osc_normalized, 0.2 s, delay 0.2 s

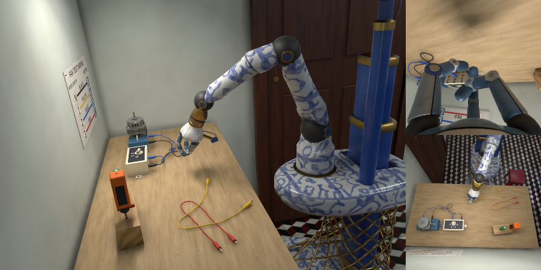R 556 -116 93, 37 -22 -90, 73 66 14, 11, tips 0 -19 140, -18 -10 95, 1 0 140. Base. Camera 613 1056 664, -11 -91 -39, -98 16 -10

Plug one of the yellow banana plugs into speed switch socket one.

[-0.091, 0.132, -0.026, -0.043, 0.025, -0.361, 0.85, 0.000, 0.000, 0.000, 0.000, 0.000, 0.000, 0.000, 0.000, 0.000, 0.000, 0.000, 0.000]
